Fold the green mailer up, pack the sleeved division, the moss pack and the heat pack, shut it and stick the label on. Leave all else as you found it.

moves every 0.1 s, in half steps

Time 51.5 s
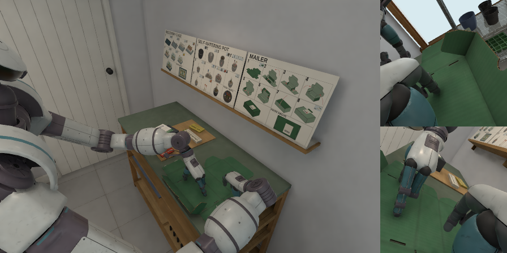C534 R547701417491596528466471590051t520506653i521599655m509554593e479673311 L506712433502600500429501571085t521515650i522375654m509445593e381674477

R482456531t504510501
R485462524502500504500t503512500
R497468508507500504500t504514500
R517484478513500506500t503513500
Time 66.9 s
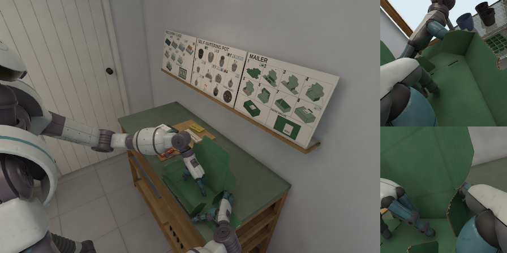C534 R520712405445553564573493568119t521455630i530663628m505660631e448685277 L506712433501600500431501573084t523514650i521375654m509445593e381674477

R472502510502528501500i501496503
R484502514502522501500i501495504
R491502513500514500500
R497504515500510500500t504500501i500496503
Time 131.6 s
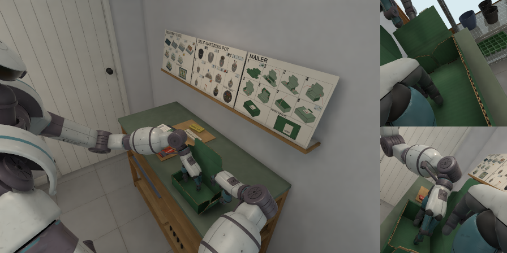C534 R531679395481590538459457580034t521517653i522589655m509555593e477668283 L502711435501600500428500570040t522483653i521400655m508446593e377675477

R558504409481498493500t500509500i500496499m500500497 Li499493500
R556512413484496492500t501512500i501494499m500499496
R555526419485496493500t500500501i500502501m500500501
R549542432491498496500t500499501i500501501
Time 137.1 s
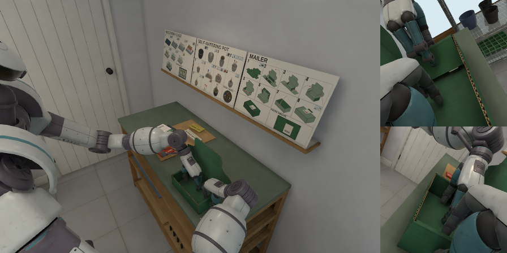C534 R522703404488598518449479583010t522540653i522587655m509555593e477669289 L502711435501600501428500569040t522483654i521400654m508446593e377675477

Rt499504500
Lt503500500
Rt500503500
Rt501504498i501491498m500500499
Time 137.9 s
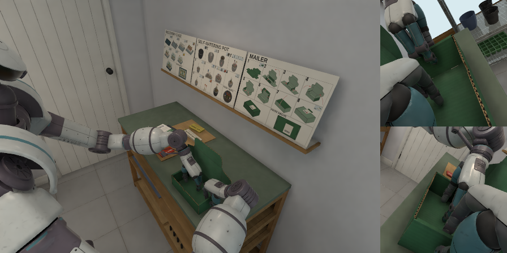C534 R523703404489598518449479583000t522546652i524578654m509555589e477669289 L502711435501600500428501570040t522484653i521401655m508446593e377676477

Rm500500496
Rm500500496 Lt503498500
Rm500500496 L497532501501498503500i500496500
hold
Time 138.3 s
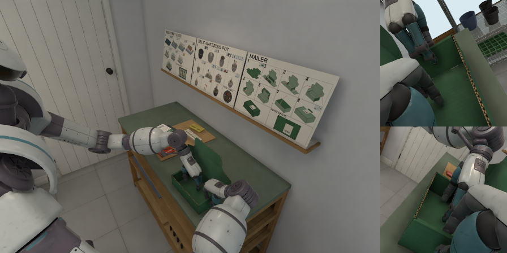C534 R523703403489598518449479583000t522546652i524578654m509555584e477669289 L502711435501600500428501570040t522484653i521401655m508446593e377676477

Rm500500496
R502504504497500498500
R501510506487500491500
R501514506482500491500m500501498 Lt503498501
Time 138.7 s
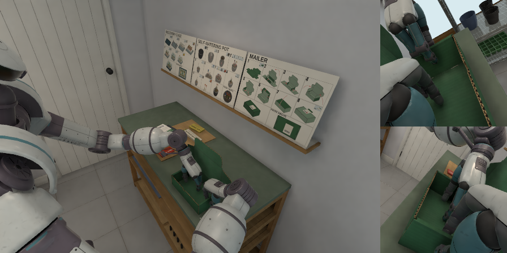C534 R523703403491599514448483584000t522546652i524578654m509555580e478669289 L502711435501600500428501569040t522484653i521401655m508446593e377676477

R502514504487500494500
R502512501497500501500 Lt503498501
R504508498508500505500
R507504497515500510500
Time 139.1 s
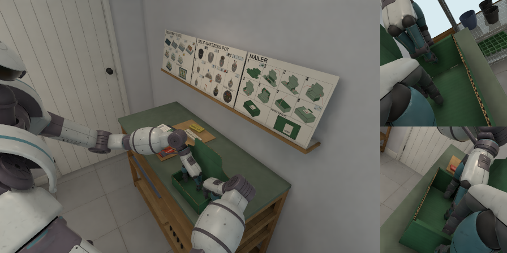C534 R523703404492599512448486584000t522546652i524578654m509556578e479668289 L502711435501600500428500569040t522483653i521400655m508446593e377675477

R506502499513500509500
R504502500508500505500 Li499498501
hold
Lt503498500
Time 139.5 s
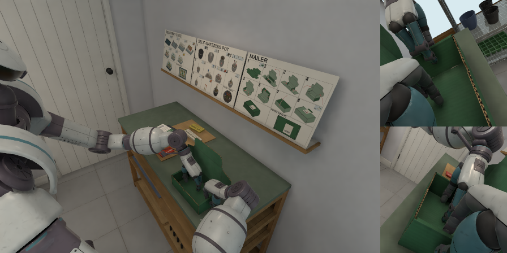C534 R523703403488598519449478583000t522547652i524578654m509556578e477670288 L502711435501600500428501569040t522484654i521401655m508446593e377676477

L497532501i500497500
hold
hold
R502512504492500497500
R501524506485500493500t503523491i503479493
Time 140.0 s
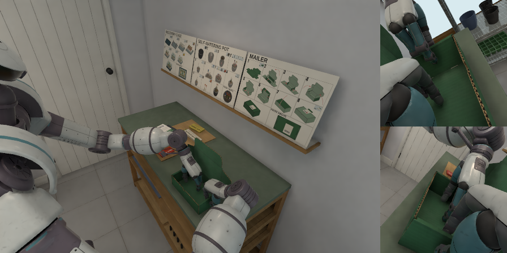C534 R523703403490598516449481584000t522547652i524578654m509556578e477669289 L502711435501600500428501569040t522484653i521401655m508446593e377676477

R498534506482500491500t503520492i503481494
R498544506482500491500t502518493
R500552504482500491500t502517494i503483495
R500558504482500491500t502517494i503485496
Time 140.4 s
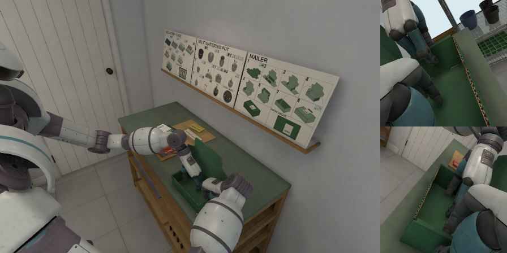C534 R523705404497600506448493585002t521545652i524579654m509556578e480667290 L501711435501600500428501569040t521483653i521400655m508446593e377675477

R502556504485500493500t502517494i502485496
R503548502489498495500 Lt504499500i501499500
R504542498t502518494
hold
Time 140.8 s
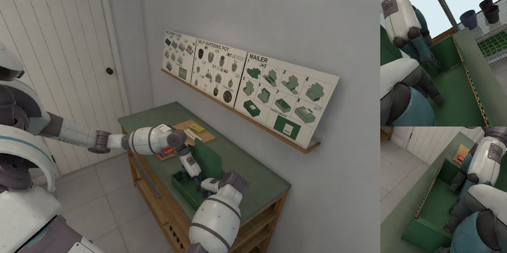C534 R522707405500600502447498585004t521543652i523579653m509556578e480667292 L501711435501600500428501569040t521482653i521399654m508446593e377676477

Ri502485496 Li501500500
hold
Lt504500501i501501501
hold
R507538497t503521493i503482495
R507528497496502502500t504528490i504475492m500500501 Li501501500
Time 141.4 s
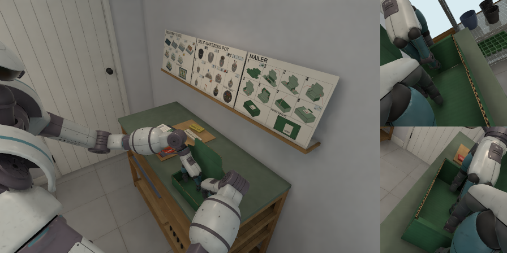C534 R522707405500600502447498585004t521543652i523579653m509556578e480667292 L501711435501600500428501569040t521483653i521400655m508446593e377676477

R508516495500502504500t504529489i504474491
R509504494506500506500t504530489
R509496494510500506500
R507490493515500510500i505473491 Lt503499500i501501501
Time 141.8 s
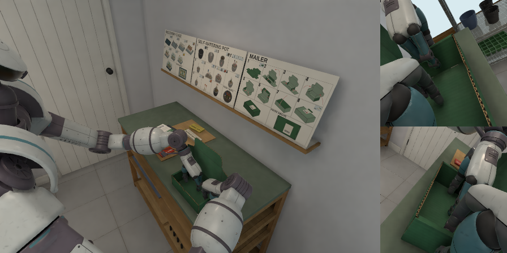C534 R523706404496600507448492585003t521545653i523580654m509556579e480668290 L502711435501600500428500569040t522484653i522401654m508446593e377676477

R509484494518500512500t504528489i505472490
R508482495517500511500
R504490498511500509500t504528488i503475490 Lt502498500
hold
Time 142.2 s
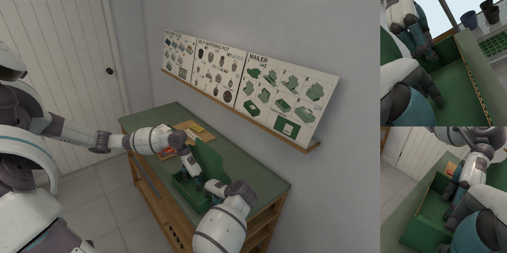C534 R523704403489598517449480583000t520548652i524572652m509556579e478669289 L502711435501600500428501569041t523485653i522402655m508446593e377676477

Rt505527488i504480492 Lt502497500
hold
Lt502496500i499499500
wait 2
R498510503495500497500t504523491i502482493
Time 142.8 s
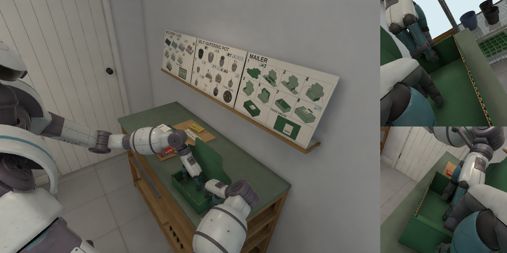C534 R523704403489598517449480584000t521549652i526572653m509556579e478669289 L502711435501600500428501569041t523484653i522401655m508446593e377676477

R497520505490500494500t504521492i501484494 Lt503496500
R497526505487500491500t504519493i501486495
R497536505485500493500t504518494i501487496 Lt503496500
R498542506487498494500t504516494i502488496
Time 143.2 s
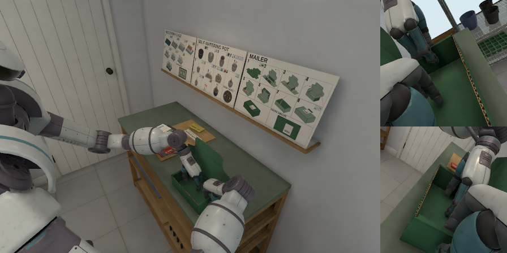C534 R523705403495599509448490585000t521549652i524573653m509556579e479668289 L502711435501600500428501569040t522484653i521401655m508446593e377675477

R497548505486498496500t503515495 Lt503496501
R497546505487500494500
R497550505488500497500i502489496m500500501
R497550505489500498500t502515495 Lt504496500i501500500
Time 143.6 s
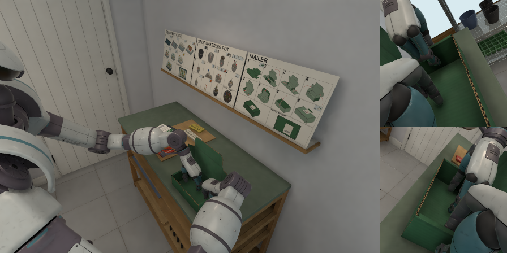C534 R523706404499600503448497585000t521548652i525571652m509556575e480667291 L501711435501600501428500569040t521483654i521400655m508446593e377675477

R498552503
Ri501491497 Li501501500
R499550502493498503500 Lt504497500
hold
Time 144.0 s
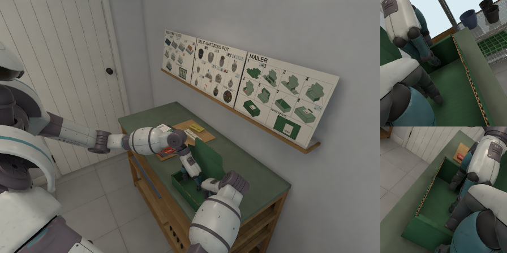C534 R523707404501600502448499585000t521547652i525570652m509556574e480667291 L501711435501600501428500569040t521483653i521399654m508446593e377675477

R500550500495500504500 Li502502500
Li502502500
Li502503500
R500548500t502513496i501494498m500500503 Li502503501
R500540500497500505500t500504499i500498500m500500502 Lt504498500i502504501
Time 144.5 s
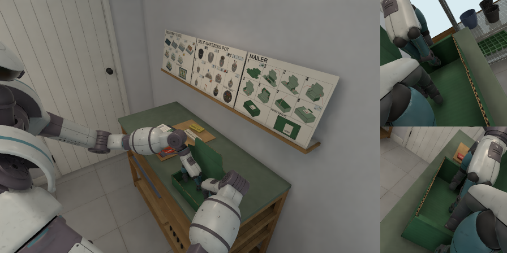C534 R523707404501600502448499585000t521546652i525570652m509556574e481667291 L502711435501600501427500569040t522483653i521400654m508446593e377676477

R501532498498500506500t500499500i500501500m500500501
R501522498500500507500m500500501
R502512497501500506500i500502500
R503502495503500507500t501501499
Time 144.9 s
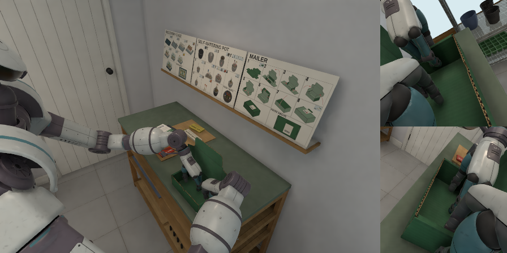C534 R523707404499600503448497585001t520543653i525572652m509557574e480667291 L502711435501600500428501569040t523484653i522400655m508446593e377676477

R503488495503500507500t500498500i499504501m500499503
R505470496506500506500t501498499i500502500m500499503
R505456496507500504500t500498500 Lt502496501
R506452494508500505500t500495500i499503501m500499507 Li500503501
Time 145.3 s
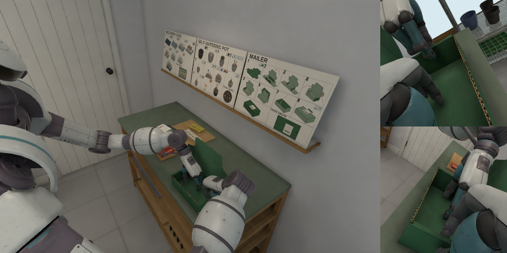C534 R523699403496600508448491585003t521542652i524575652m509556577e481666289 L502711435501600500428501569040t523484653i522401655m508446593e377676477

R508450491511502509500t500495501i499504502m500499507
R516456479516506513500m500499506 Lt502496500
R524462466522510514500i500502501 Li500502500
R533470452528514516500t501499500m499500503 Li500502499
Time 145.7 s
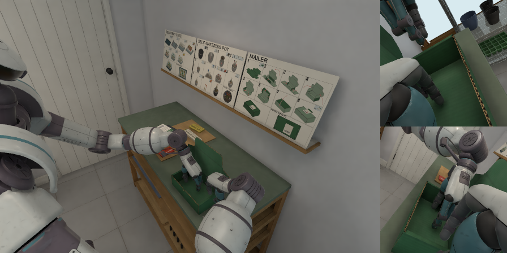C534 R526689399489597521453476585009t521537653i524579654m509554584e480665285 L502711435501600500428501569040t523484654i522401655m508446593e377676477

R539476447530516517500t501499500i500501500
R544490447532518516500m500500503
R549500453532518516500t500499500i499501500m500500503 Lt503495500i500503500
R552510460534518514500
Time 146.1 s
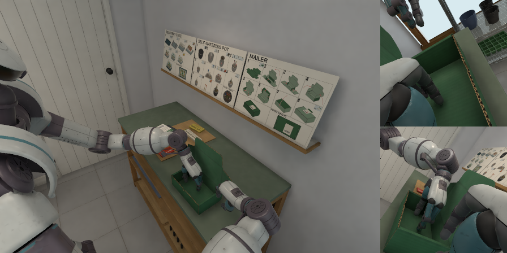C534 R535685389483588544467453582010t521536653i523580654m509554588e473668277 L502711435501600500428500569040t522484653i521401654m508446593e377675477

R557514470532518513500m500500503
R563518491528516511500m500500503
R571518515523514508500
R576516544517512506500m500500503
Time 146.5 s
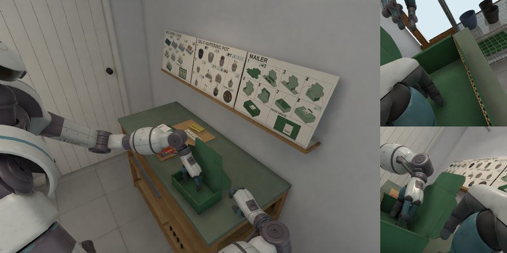C534 R547686389482576562480435573011t521536653i523580654m509554591e470673282 L502711435501600500428500569040t522484653i521401654m508446593e377675477

R571514563514510504500
R546510570508508503500
R512508567
R475502546494504498500e489508498
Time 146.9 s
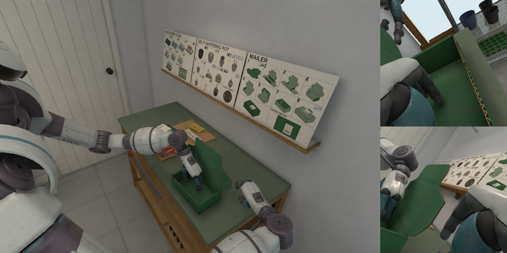C534 R554686402483573567484431571011t521536653i523580654m509554593e474674296 L502711435501600500428500569040t523484653i521401654m508446593e377675477

R449500520486504496500
R435498489480506494500
R431496474475508494500 Lt503494500
R430496476474516495500
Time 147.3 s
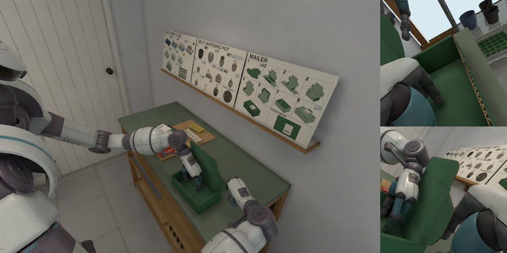C534 R541686400490583555485444581011t521536653i523580654m509554593e469675284 L502711435501600500428500569040t522484653i521401654m508446593e377675477

R428498490476522497500 Li500503501
R430500505484530499500
R436500518493534500500
R447502527503538499500i500501501 Li500502500
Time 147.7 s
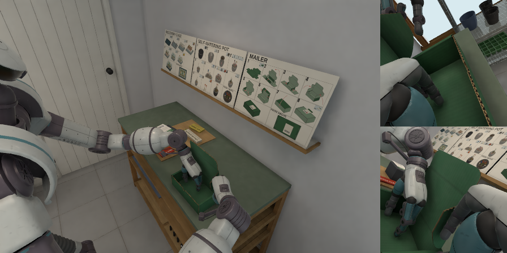C534 R528685400501588547504453588010t521536653i523580654m509554593e460674270 L502711435501600500428501569040t522484653i521401655m508446593e377676477

R457502534508538498500
R469506537514538497500
R478508541517536496500
R486510543520534494500
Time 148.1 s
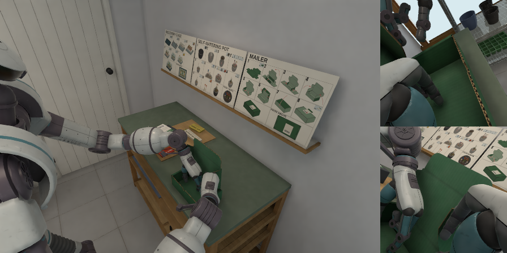C534 R522686408516583553525445579010t521536653i523580655m509554593e446682270 L502711435501600500428501569040t522484653i521401655m508446593e377675477

R494510546523530491500
R505512548523524491500i500502500
R514512549521518490500
R519510541517510492500 Li501502500
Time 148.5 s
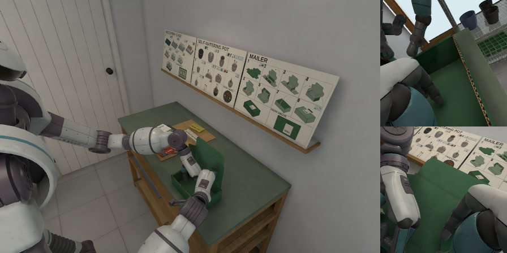C534 R523686417529573562532432566010t521536653i523579655m509554593e431693281 L502711435501600500428501569040t522484653i521401655m508446593e377676477

R518510528510504495500
R512506515
Ri499503500
Lt503494499
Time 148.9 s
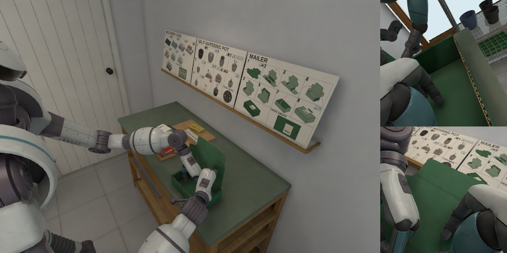C534 R524687419531571564531429563010t521536653i523580655m509554593e431694284 L502711435501600500428500569040t523484653i521401655m508446593e377675477

hold
Ri499503501
hold
R496500495492498505500t500495500i499508500 Lt500494501i500504500
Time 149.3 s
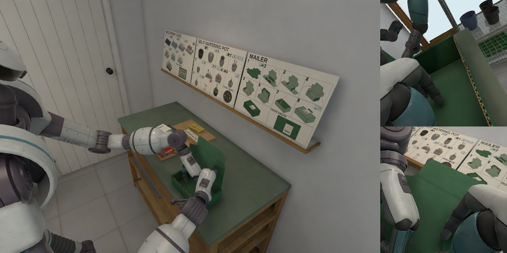C534 R524687419531571563531429564011t521536653i523581655m509554593e431694284 L502711435501600500428501569040t523484653i522401654m508446593e377676477

R480490483479498510500t500492500i498512500 Lt499492501i500507500
R469484475470494514500t500489500i498516499 Lt499489500i501510500
R469488475468488513500t500489500i498517499 Lt499488500i501512500
R474494481468482513500t500489500i498518499
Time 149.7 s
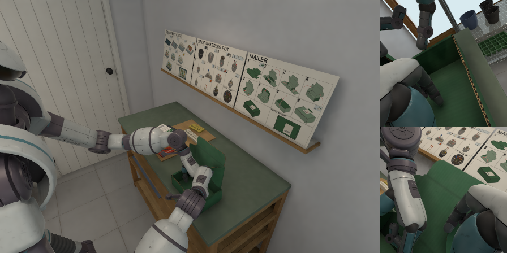C534 R517684414522584550532445577033t521523653i521599654m509554593e433693282 L502711435501600500428501569040t521483654i521401655m508446593e377676477

R478500486468478513500t500492500 Lt500488500
R480504490469476511500t500495500i501500500 L498508499t500487500i502513500
R480506494470474509500i501493501m500501500 L498466499i502513500
R484506499470472509500i501492501 L499424502498500499500t500490500i501513500
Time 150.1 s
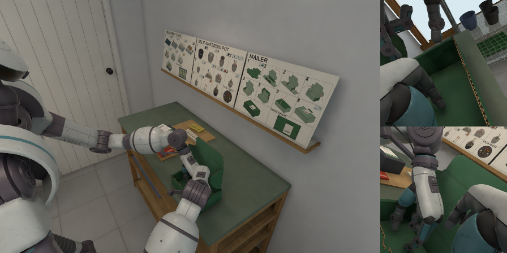C534 R513685412509594534521465591041t521517653i521602654m509554593e448686278 L502707434500600500427500569021t521471654i523414655m508446593e377676478

R486504503471470508500e577460514 L498392506496500495500t500496500i500505500
R488510507473470504500 L481406519491500492500t500496500i500504500
R492516512475470503500 L462428540485500486500t501497499i501505499
R496516517475468503500 L446452562480498480500t501490497i502512497m500500498
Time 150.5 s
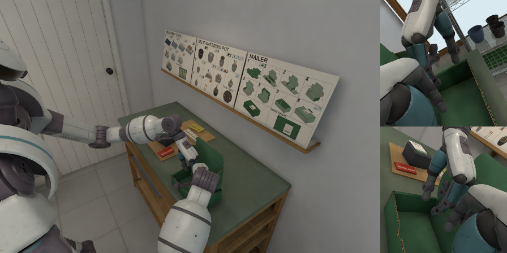C534 R510687412502598518502482598040t521517653i521599655m509555593e462679282 L498688439509599494428511568013t522466653i523420655m508446593e374672483

R495514518475468503500 L433474578476496478500t500499500i500501500m500500501
R495520516477472502500 L426490586475496477500t499500501m500500501
R496530514480476501500 L428500587476496475500t499502501
R495548511484482502500 L435506582476492475500
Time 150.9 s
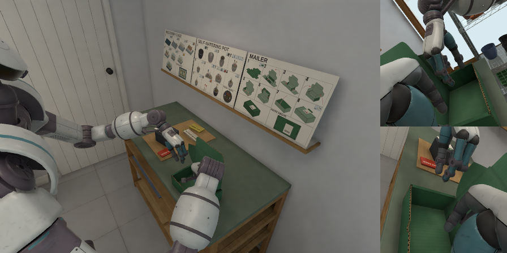C534 R509692415500600503483497598040t521517653i521599655m509555593e473674291 L484685456526594478430534563011t521464653i523420655m508446593e350674488

R496566509490490501500 L450510575476488475500i500499500
R497578505 L466512568477486473500
R496576502498498499500 L479514562479484474500e437534457
R498566499 L498514563480484475500
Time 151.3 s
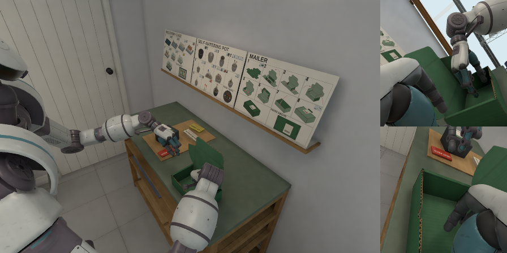C534 R509706416500600500479500598040t521517653i521599655m509555593e471676293 L478686469545583468432555549011t521464653i523420655m508446593e332679483

R498556499 L524514563484484478500
R500544500 L551512561487486480500
R499532502 L571512555491488485500
R499530497 L580512535494492491500
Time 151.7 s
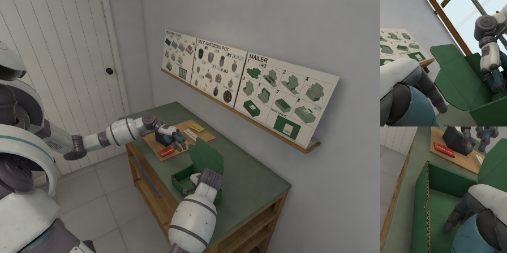C534 R509711416500600501480499598039t521516653i521598654m509555593e469677292 L489687480558574466437568538011t521464653i523420655m508446593e338684476

R501532498 L577508509496494495500
Ri500502500 L562504488498496496500
L543502478
Ri500503501 L525502483
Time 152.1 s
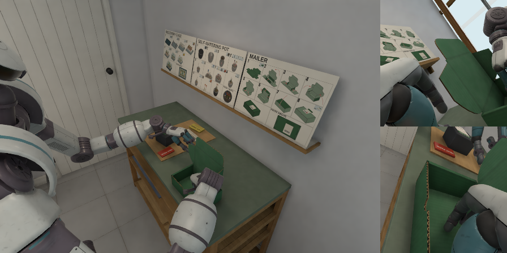C534 R509711416500600501479499598039t521516653i521598654m509555593e469677293 L500687478561572465438570535011t521464653i523420655m508446593e349686473

Rt500501501i500503501 L513500491502498501500
hold
Ri500504501
hold
L505502503
hold
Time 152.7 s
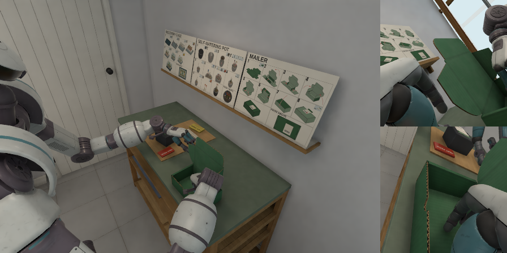C534 R509710416500600501480499598039t521517653i522598655m509555593e469677293 L500687477561572466437569535011t521464653i523420655m508446593e349686473

Ri500505500 L508504505
hold
hold
hold
